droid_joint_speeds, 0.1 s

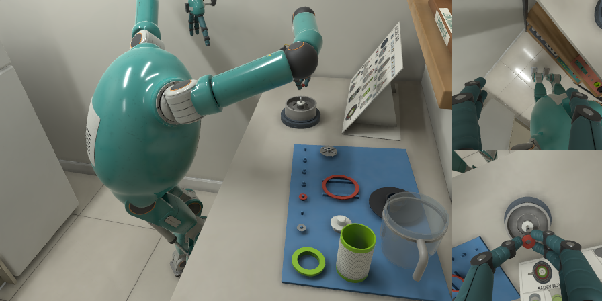R joints 122 54 -82 89 106 -92 26, 532 -111 147, 0 -1 -100, 82 57 -1, 13, tips 0 -15 145, 12 14 146, -12 16 147. L joints 153 95 -85 131 -45 102 -19, 287 236 278, 0 0 -100, 0 -100 0, 126, tips 0 75 145, 12 -74 147, -12 -74 147. Torso joints 416. Base. Camera -142 -1112 767, 27 75 -60, 91 -40 -9

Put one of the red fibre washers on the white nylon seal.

[0.00, 0.00, 0.00, 0.01, 0.00, 0.00, 0.00, 1.00, 0.000, 0.000, 0.000, 0.000, 0.000, 0.000, 0.000, 0.000, 0.000, 0.00, 0.00, 0.00, 0.00, 0.00, 0.00, 0.01, 0.00, 0.000, 0.000, 0.000, 0.000, 0.000, 0.000, 0.000, 0.000, 0.000, 0.000, 0.000, 0.000, 0.00]
